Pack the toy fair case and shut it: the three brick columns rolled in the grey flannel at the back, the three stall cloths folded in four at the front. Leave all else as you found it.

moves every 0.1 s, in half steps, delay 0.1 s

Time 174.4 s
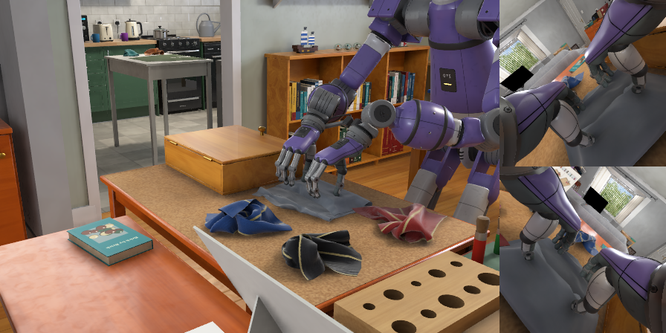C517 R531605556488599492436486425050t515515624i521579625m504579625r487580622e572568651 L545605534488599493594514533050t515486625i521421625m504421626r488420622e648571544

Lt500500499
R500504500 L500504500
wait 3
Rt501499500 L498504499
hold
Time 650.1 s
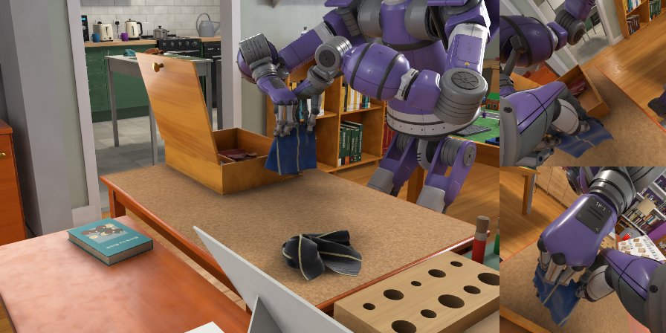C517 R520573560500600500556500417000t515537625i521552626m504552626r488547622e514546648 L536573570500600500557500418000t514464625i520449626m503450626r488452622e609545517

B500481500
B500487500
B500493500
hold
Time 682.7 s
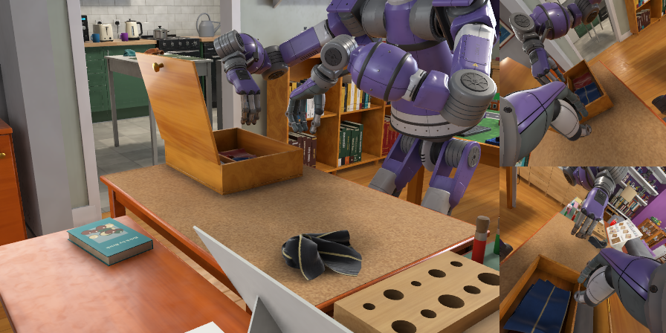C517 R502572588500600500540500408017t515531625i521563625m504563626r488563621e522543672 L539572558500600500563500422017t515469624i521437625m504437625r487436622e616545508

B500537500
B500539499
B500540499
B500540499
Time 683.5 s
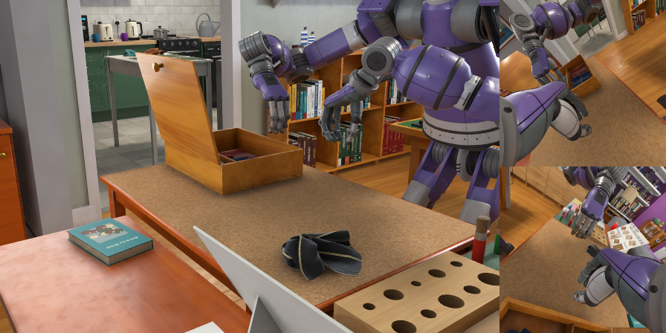C517 R520572563500600500540500408017t515531625i521563625m504563626r488563621e539543647 L557572532499600500562500422017t515469624i521437625m504437625r487436622e633545482

B500529499
B500525500
B500521500
B500516500
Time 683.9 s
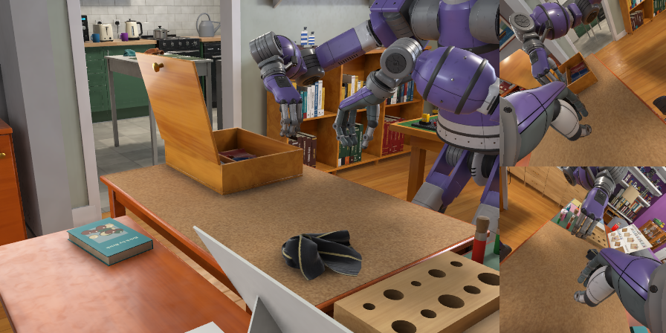C517 R526572554500600500540500408017t515531625i521563625m504563626r488563621e545543638 L563572523499600500562501422017t515469624i521437625m504437625r487436622e639545473

B500512500
B500507500
hold
hold
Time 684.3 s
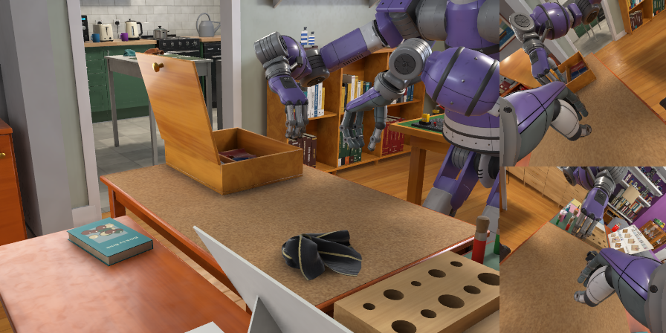C517 R528572551500600500540500408017t515531625i521563625m504563626r488563621e547543635 L565572520499600500562501422017t515469624i521437625m504437625r487436622e641545470

hold
hold
hold
hold
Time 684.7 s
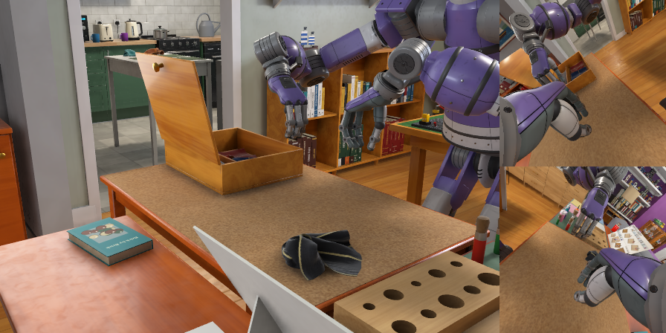C517 R527572551500600500540500408017t515531625i521563625m504563626r488563621e547543635 L564572521500600500562500422017t515469624i521437625m504437625r487436622e641545470

hold
R503504488498500499500 L508500491502494501500
R508510474494502498500 L521498480506488502500
R515514457491502496500 L534498468509480504500
R520518446489504495500 L541498460511476505500
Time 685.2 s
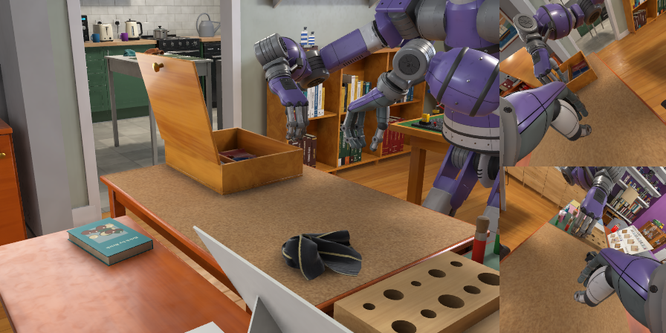C517 R528574548501600497539497408017t515531625i521563625m504563626r488563621e548545633 L567572518499600503567503425017t515469624i521437625m504437625r487436622e648546468

R522520440488504497500 L545498455512472503500
R522522440488504497500 L546498454512472503500
R520522439488504497500 L547498455512472503500
R522522440486504495500 L546498457512472503500
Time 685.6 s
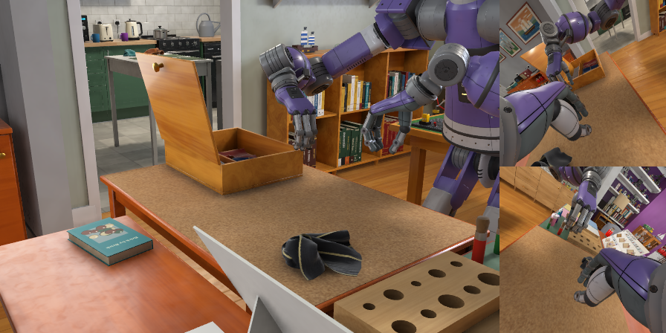C517 R533578535504599489536488408017t515531625i521563625m504563626r488563621e549550625 L576571509494599510580511441017t515469624i521437625m504437625r487436622e667544465

R520522439486504495500 L544498457514472505500
R518524437488504497500 L541500460514474505500
R514528432488504497500 L539500464515474503500
R514532430486504495500 L537500467518474502500
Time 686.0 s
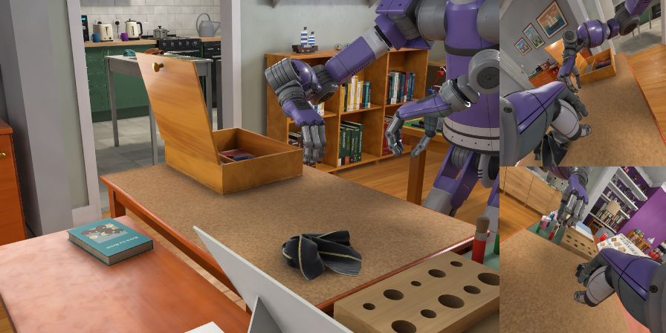C517 R537582522507598480533479408017t515531625i521563625m504563626r488563621e552555617 L585571501488598518589519459017t515469624i521437625m504437625r487436622e684537464

R512534429486504495500 L534502468519476501500
R512534429488504497500 L532502471519476501500
R511536427488504497500 L532502471519476501500
R510536427485506497500 L532502471518476502500
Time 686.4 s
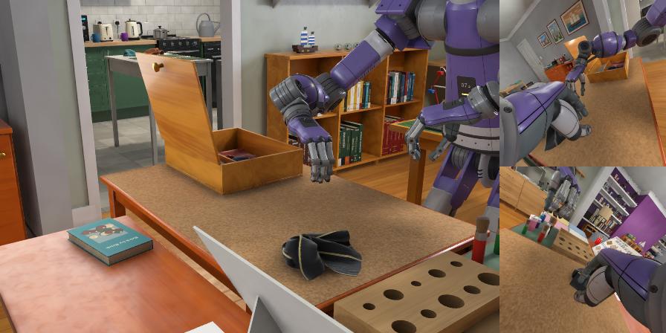C517 R539589507510595471530470410017t515531625i521563625m504563626r488563621e556560606 L592571495483594528595524478017t515469624i521437625m504437625r487436622e697527464

R511536427485506497500 L532502471518476502500
R509534429488504497500 L532502474518476502500
R508532438489504498500 L526500479516480501500
R508532450491504499500 L518500483512486501500
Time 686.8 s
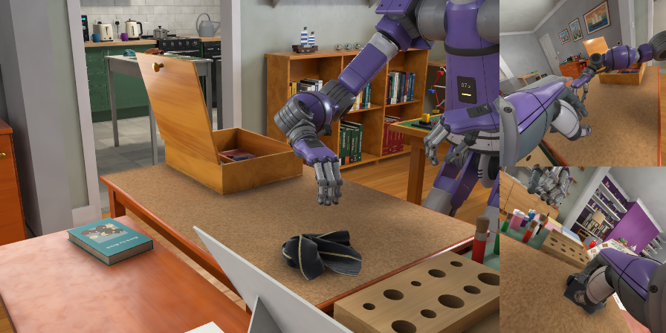C517 R542597492512592463526461412017t515531625i521563625m504563626r488563621e561562594 L598571490476590536596527498017t515469624i521437625m504437625r487436622e704513464

R506532466 L510502490507492500500
R504528476 L503502495503496499500
R502528482 L501500498
R504526483
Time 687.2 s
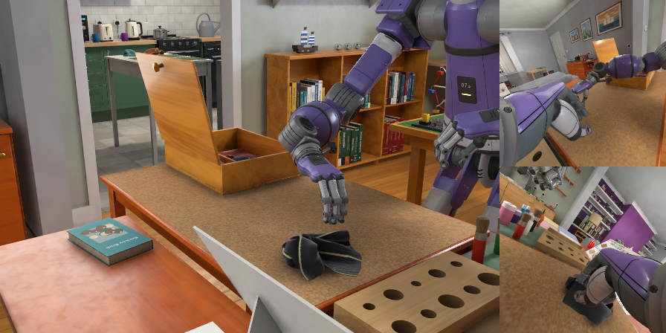C517 R543603485511591460525458413017t515531625i521563625m504563626r488563621e564562587 L600571488474588539596527504017t515469624i521437625m504437625r487436622e704509464

R503522488500500500500
R503516492
R501510496
hold
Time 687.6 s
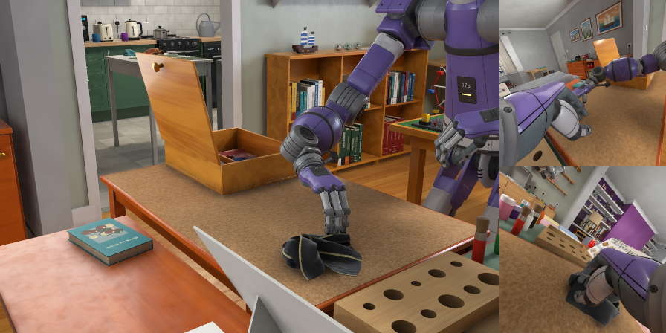C517 R543607482512591459525458413017t515531625i521563625m504563626r488563621e566561584 L600571488474588539596527504017t515469624i521437625m504437625r487436622e704509465

hold
hold
R500504500
R500510500
R503512499
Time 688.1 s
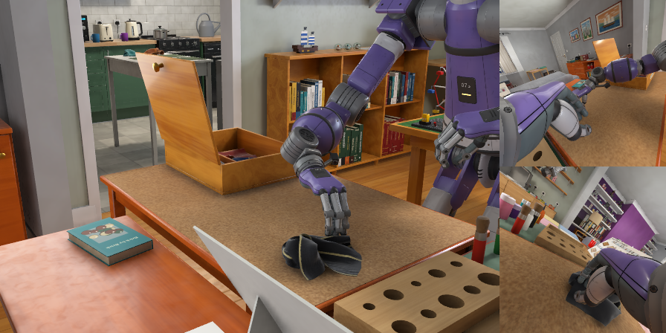C517 R543608482511591460525458413017t515531625i521563625m504563626r488563621e566561583 L600571488474588539596527504017t515469624i521437625m504437625r487436622e704509465

R503510499
hold
R500502500
hold
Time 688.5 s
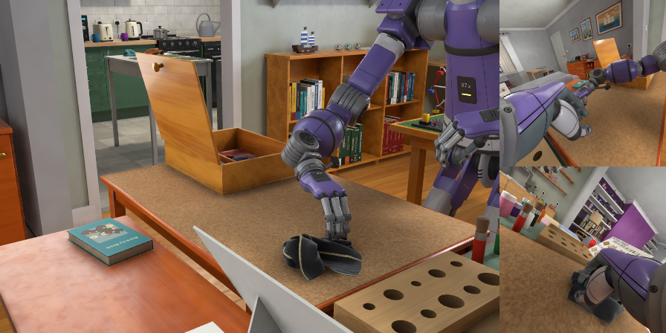C517 R544610482511591460525458413016t515532624i521563625m504563626r488563621e567562583 L600571488474588539596527504017t515469624i521437625m504437625r487436622e704509465

hold
Rt500499500
R500502500
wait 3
Rt499498500
R501504498
hold
R500502500
Rt500497501
hold
hold
R498502506t500496501
